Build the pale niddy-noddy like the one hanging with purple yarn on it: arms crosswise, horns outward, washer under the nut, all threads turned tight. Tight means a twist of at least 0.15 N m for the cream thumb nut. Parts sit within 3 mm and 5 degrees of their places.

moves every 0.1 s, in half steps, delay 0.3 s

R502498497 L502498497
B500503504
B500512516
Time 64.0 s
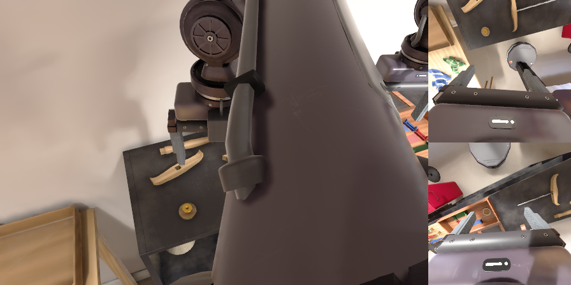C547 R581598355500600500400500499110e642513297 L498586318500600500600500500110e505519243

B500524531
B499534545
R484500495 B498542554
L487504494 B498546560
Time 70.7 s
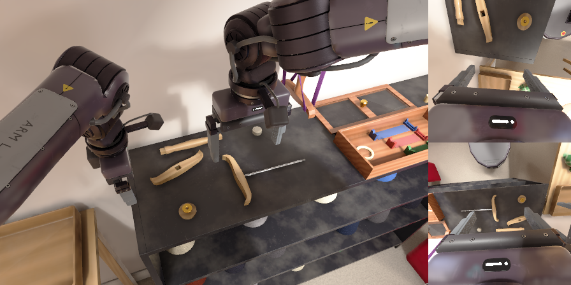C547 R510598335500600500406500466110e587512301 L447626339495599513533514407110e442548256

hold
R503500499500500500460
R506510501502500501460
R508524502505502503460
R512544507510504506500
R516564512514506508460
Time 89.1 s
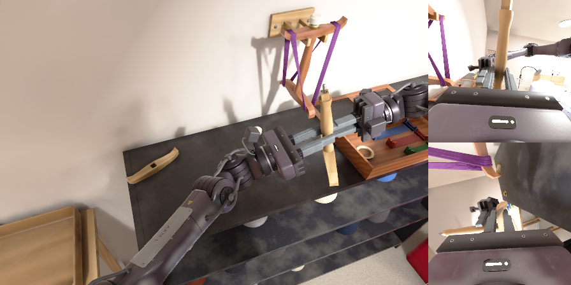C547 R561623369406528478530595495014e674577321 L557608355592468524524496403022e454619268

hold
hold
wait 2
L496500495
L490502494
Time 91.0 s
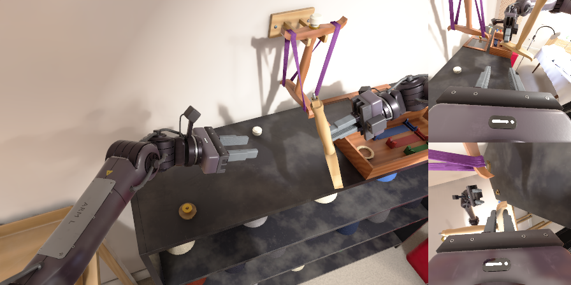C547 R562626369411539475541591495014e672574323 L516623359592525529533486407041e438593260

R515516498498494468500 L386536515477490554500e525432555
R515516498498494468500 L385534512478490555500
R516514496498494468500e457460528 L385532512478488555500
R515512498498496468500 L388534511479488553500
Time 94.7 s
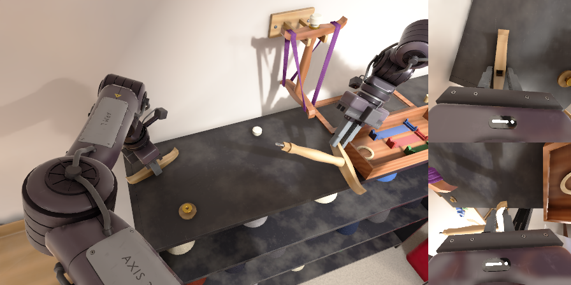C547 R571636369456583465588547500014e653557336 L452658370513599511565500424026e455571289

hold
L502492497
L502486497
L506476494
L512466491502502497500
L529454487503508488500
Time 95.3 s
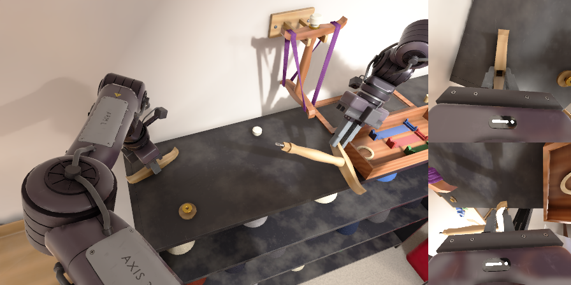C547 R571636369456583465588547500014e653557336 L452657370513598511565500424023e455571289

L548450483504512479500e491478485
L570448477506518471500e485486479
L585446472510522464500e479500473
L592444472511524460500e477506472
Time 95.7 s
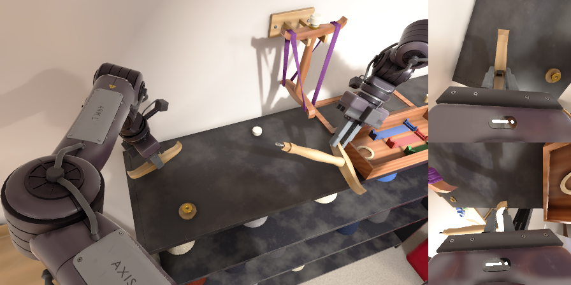C547 R571636369456583465588547500014e653557336 L457649369520597512561497421023e453568287

L595444471512524458500e477510472
L596444470514522457500
L596444470516522458500
L595442471518520459500
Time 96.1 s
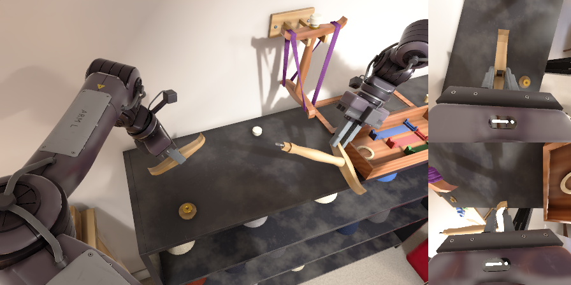C547 R571635369456583465588547500014e653557336 L475638364547587513546489412023e447566279

L593442470521520459500
L593442470522518457500
L590442471521516459500
L587446473520514460500
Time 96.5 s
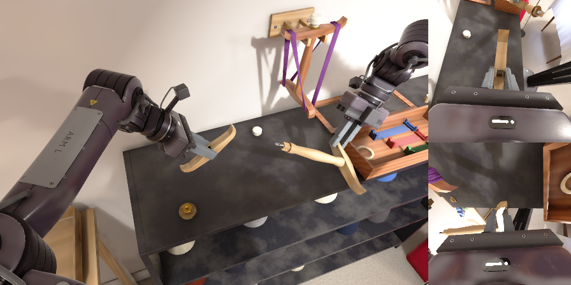C547 R571636369456583465588547500014e653557336 L496625358573567513527489404023e442571271

L580454476519512465500
L567468482514508473500
L549482488509504482500
L532494494505502491500e503510507
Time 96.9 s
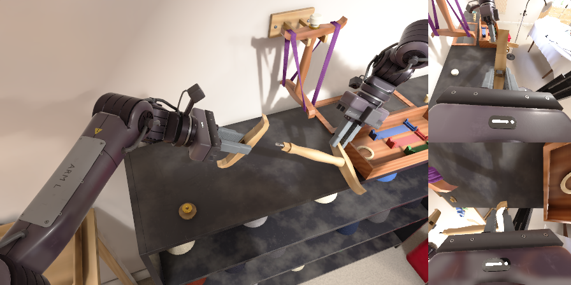C547 R571635369456583465588547500014e653557336 L515613352591541512514498401023e438581265

L518502497
hold
hold
hold
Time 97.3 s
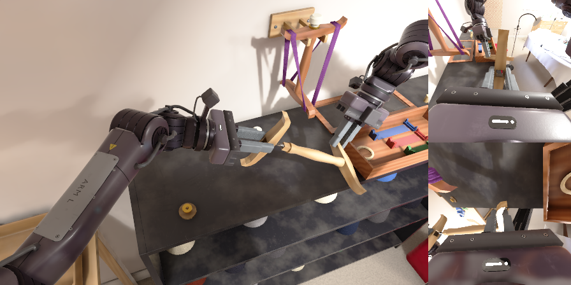C547 R571636369456583465588547500014e653557336 L525610350595530511510503401023e439586263

hold
hold
L500498500
hold
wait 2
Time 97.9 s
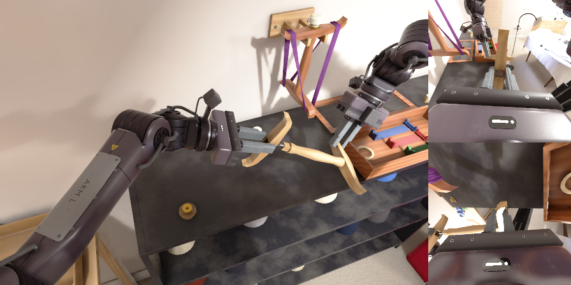C547 R571636369456583465588547500014e653557336 L525611350595530511511503401023e439586264

L502500497
L505500496500502500500
L509502496
L510502499
L510504499
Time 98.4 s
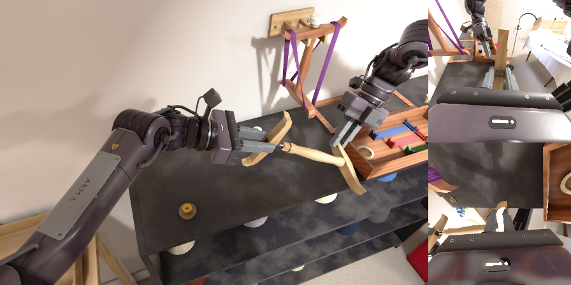C547 R571636369456583465588547500014e653557336 L525611350595530511510503401023e439586264

L508504498498498499500
L509504496
L509502496
L511502497499500502500
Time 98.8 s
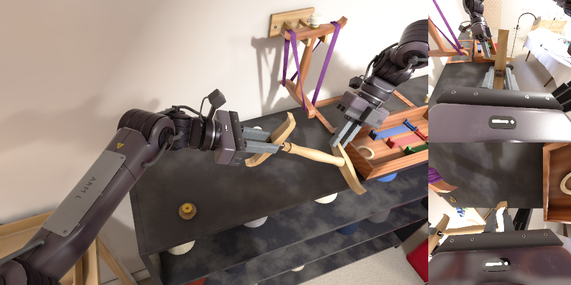C547 R571636369456583465588547500014e653557336 L528612351595530510510502401023e439587265

L510504499
L510504499500500500500
L510504499503502499500
L511502497504502500500
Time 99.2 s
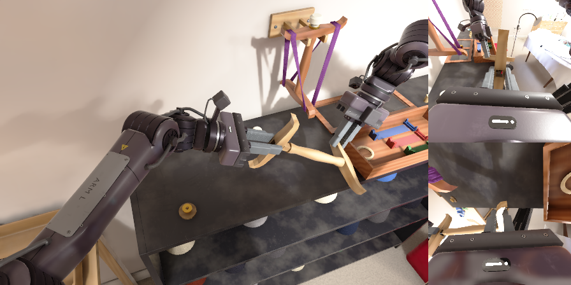C547 R571636369456583465588547500014e653557336 L529613351595530510510501401023e440588266

L509502496506502501500
L509504496504502500500
L508504498
L508504498498498499500
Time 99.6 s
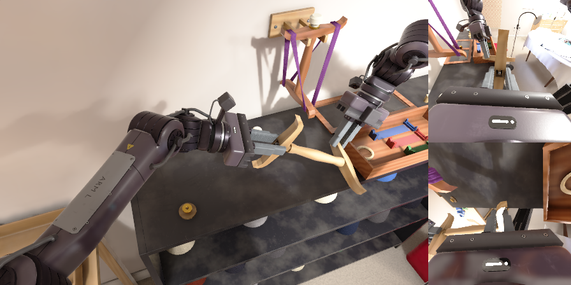C547 R571636369456583465588547500014e653557336 L532614351595530510509503400023e440588267

L508502498
L507500497498500499500
L504500498
hold
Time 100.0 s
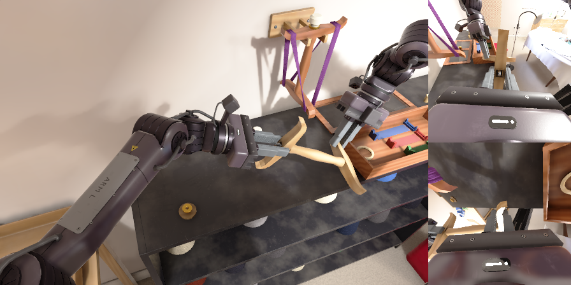C547 R571636369456583465588547500014e653557336 L534615351595530510509504401023e441589268

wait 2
L500498496500500500515
hold
L499498497
hold
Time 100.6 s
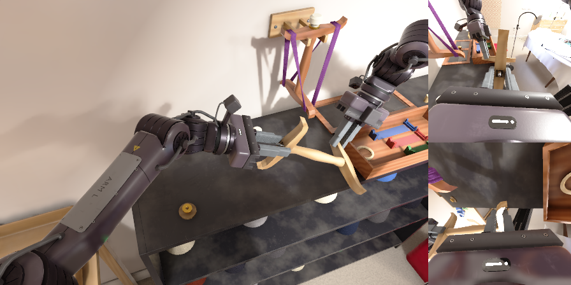C547 R571636369456583465588547500014e653557336 L534615351595530510509503400023e441590269

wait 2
L498498496
L491496495
L480492495
L466488494499500502500
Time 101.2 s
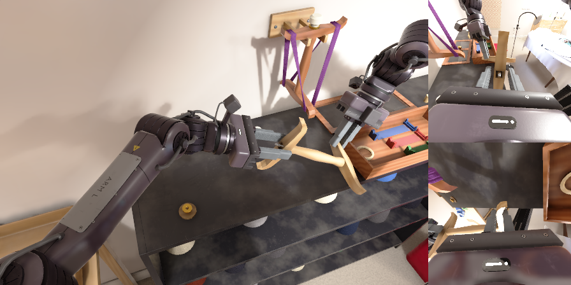C547 R571636369456583465588547500014e653557336 L534615351595530510509503400038e441590269

L457494490498498508503
L447504487497498517500
L440518482494498529500
L434530481491498541500
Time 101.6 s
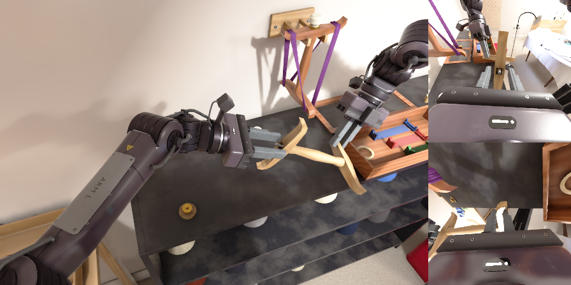C547 R572636369456583465588547500014e653557336 L530614351595530509509503400038e440588267

L432542477488496551500e500438507
L430546476486494557500
L427546477485494559500
L426548476487494560500
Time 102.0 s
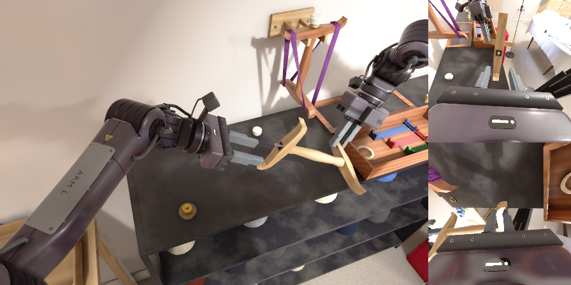C547 R571636369456583465588547500014e653557336 L517618348586550510511500401041e438580264

L424546475490494559500e517452522
L425544473490492559500e521436520
L427544474491492558500e528434527
L430544476490492555500e531442530
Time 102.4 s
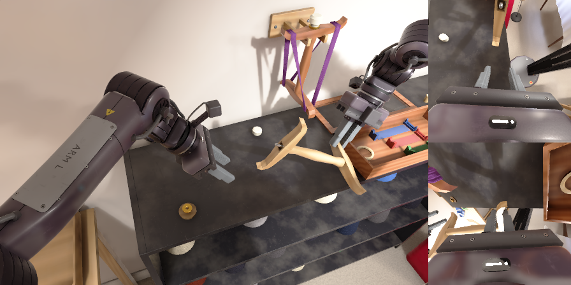C547 R571636369456583465588547500014e653557336 L501628343557582506517496401041e439569266

L443542479492492547500e531454530
L457538486496494533500e524474526
L473532491497498520500e516494524
L488524493499500509500
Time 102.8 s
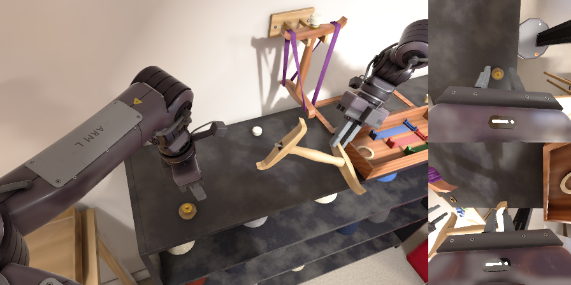C547 R571635369456583465588547500014e653557336 L484638338517599502524497403041e444556269

L499516495
hold
hold
hold
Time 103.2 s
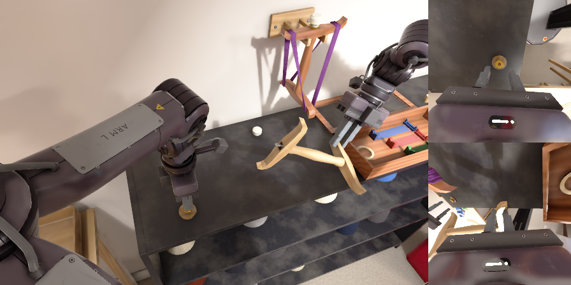C547 R572636369456583465588547500014e653557336 L478645337500600500527500404041e447553273

hold
L498504499
L498512499
L499524497
L499530497
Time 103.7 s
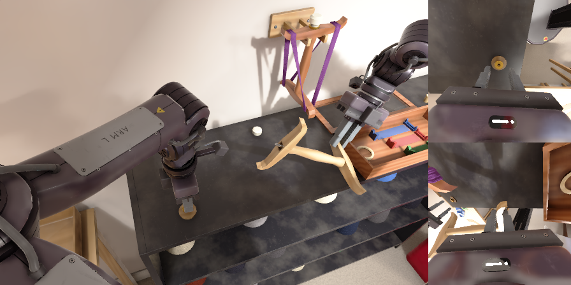C547 R571636369456583465588547500014e653557336 L478646336500600500527500404041e447553273

L499532497
L501528498
L501522498
L499512497
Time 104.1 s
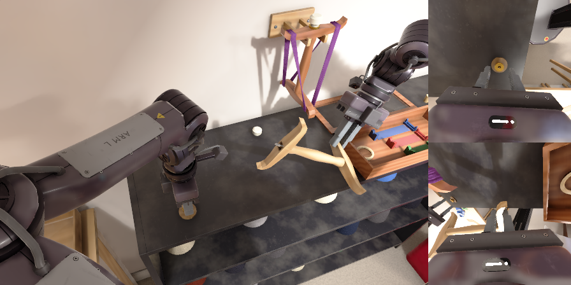C547 R571636369456583465588547500014e653557336 L477651337500600500527500404041e447556274

L499506497
hold
hold
L499498497502500501460
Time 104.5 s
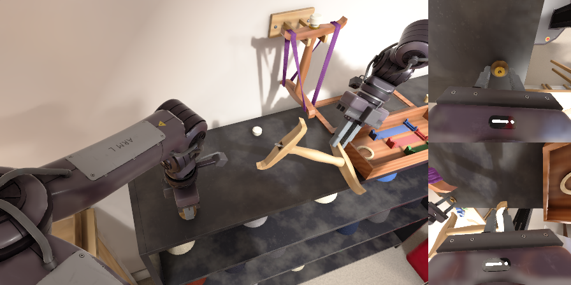C547 R571636369456583465588547500014e653557336 L478656337500600500526500404041e447558275

hold
L499498497500500500500
hold
hold
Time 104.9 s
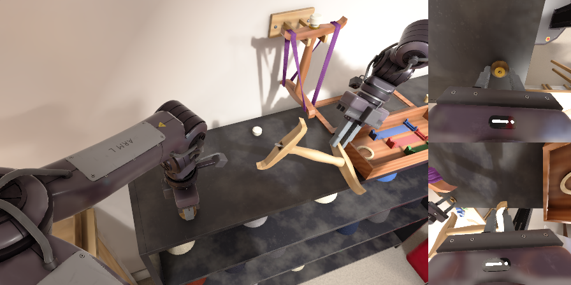C547 R571636369456583465588547500014e653557336 L477657337500600500527500404041e447558275

hold
L502498497
hold
hold
hold
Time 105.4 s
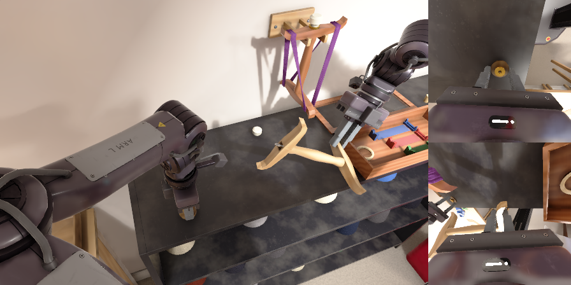C547 R571636369456583465588547500014e653557336 L477657337500600500527500404041e447558275

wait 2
L499496497
L499490497
L499482497
L502474497501500498500
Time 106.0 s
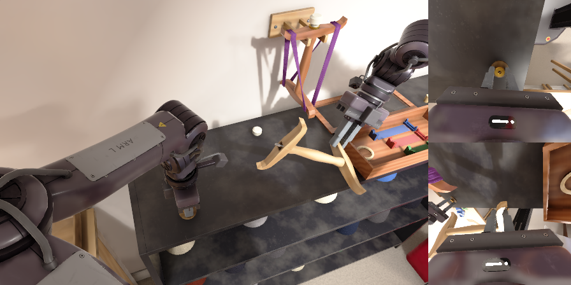C547 R571636369456583465588547500014e653557336 L478656337500600500526500404023e447558275

L512464500501504491500e501484494
L523454505503506483500
L539444510505510473500
L553440513508514460500
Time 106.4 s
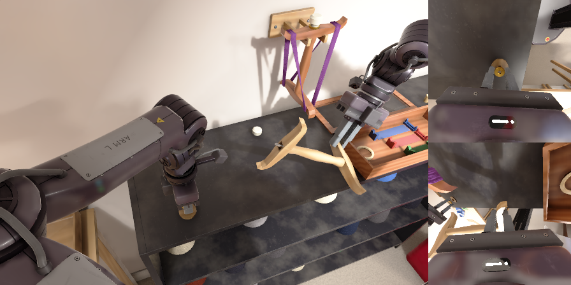C547 R571636369456583465588547500014e653557336 L478652337501600500526500403023e446557274

L561436516510518452500
L565434516511518448500
L567432517513518447500
L567432517515516448500
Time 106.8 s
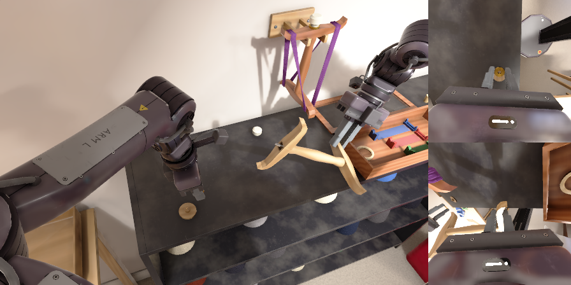C547 R572636369456583465588547500014e653557336 L487640340525597504517499402023e444555269

L567430517517514449500
L566430519520514449500e491528492
L564434518520512451500
L561440516518510455500
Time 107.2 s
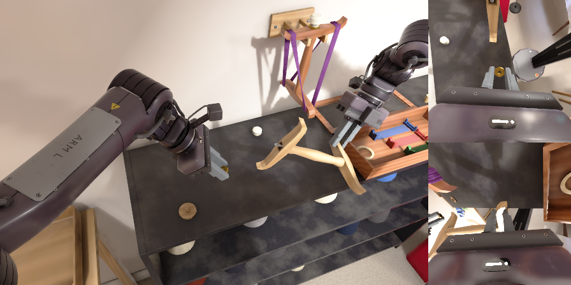C547 R571636369456583465588547500014e653557336 L502625344561579507505505400023e441560264

L552456511515508464500
L542472507510504476500
L531488503506502487500
L519500500
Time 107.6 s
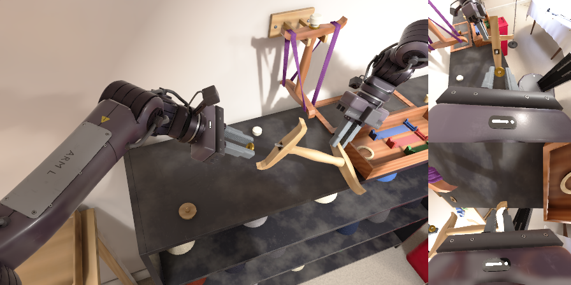C547 R571636369456583465588547500014e653557336 L514613348583555509500517401023e438567262

L508502498
hold
hold
hold
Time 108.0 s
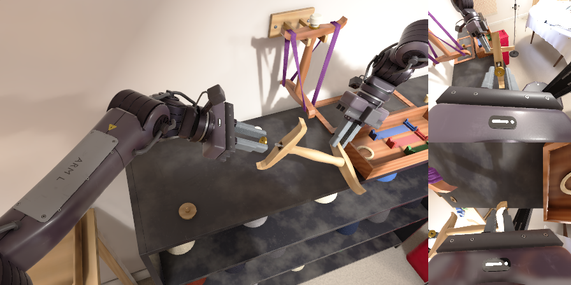C547 R571636369456583465588547500014e653557336 L521610350589545510500522402023e438571264

L504500498
L507502500
L510504499
L510504499
L511504497
L510502499
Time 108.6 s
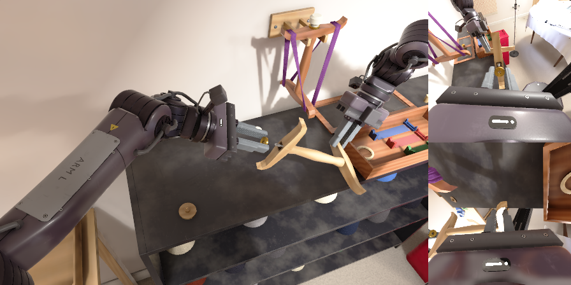C547 R571636369456583465588547500014e653557336 L522610350589545510500522402023e438572264

L510502499
L510504499
L510504499
L510502499501500498500
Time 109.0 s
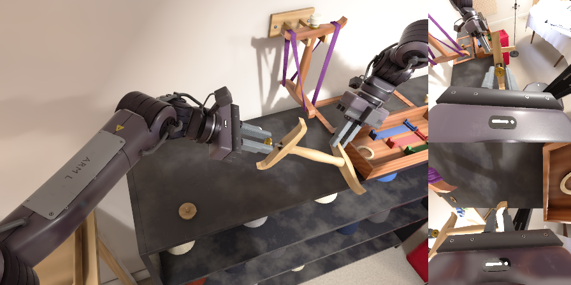C547 R571636369456583465588547500014e653557336 L524611350589545510500522402023e439572265

L511502497
L511504497
L510504499
L510502499
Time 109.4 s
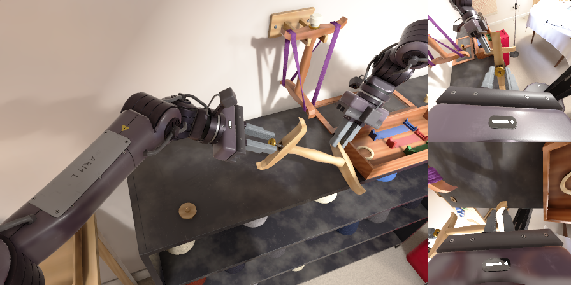C547 R571636369456583465588547500014e653557336 L527612351589544510500522402023e439573266

L511502497
L509504496
L508504498
L508502498
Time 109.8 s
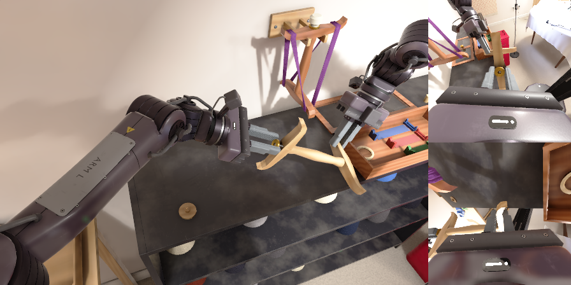C547 R571636369456583465588547500014e653557336 L529613351589544510500522402023e440574268

hold
hold
hold
L499500497500500500515
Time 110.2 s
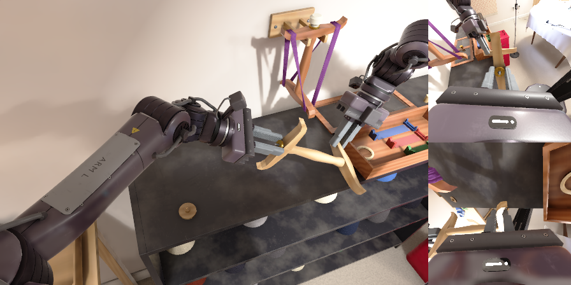C547 R571636369456583465588547500014e653557336 L531614351589544510500522402023e440574269

hold
hold
L502498497
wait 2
L498498496
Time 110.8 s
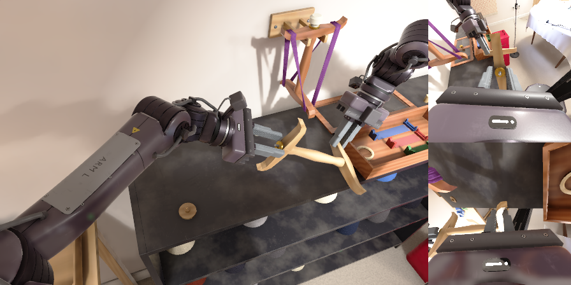C547 R571636369456583465588547500014e653557336 L531614351589544510500522402038e440574269

L490494496
L479494499499498502500
L466494505495496504500
L456502522490488508507
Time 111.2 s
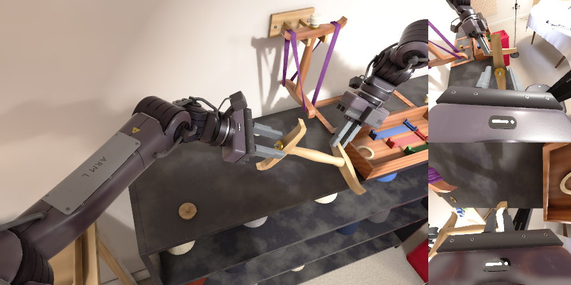C547 R571636369456583465588547500014e653557336 L531614351589544510500522402038e440574269

L451516545484480514500e510478522
L458532568479470520500e525476543
L473540587473460526500
L494546595469452528500
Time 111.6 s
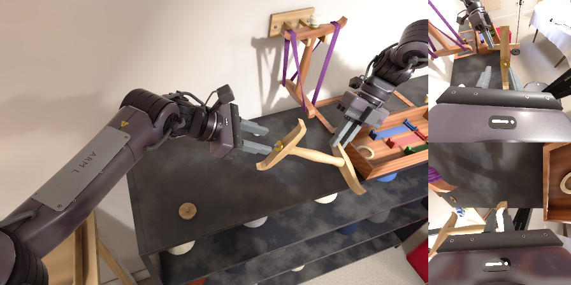C547 R571636369456583465588547500014e653557336 L523614355586549513506517402038e440573268

L513546594471446529500
L526546588473442528500
L533550581476438528500
L529558572480438525500
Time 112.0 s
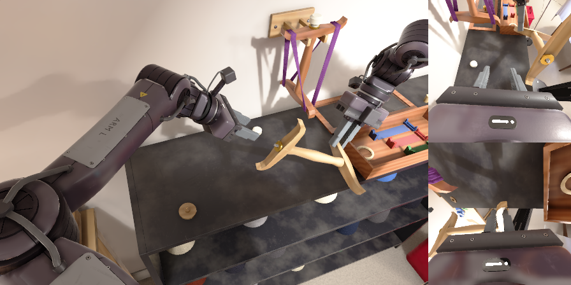C547 R571636369456583465589547500014e653557336 L518622372572565523530501405045e447568279

L521566565486442522500e589508569
L513566552491452518500
L508558537494464513500
L503544523498478508500
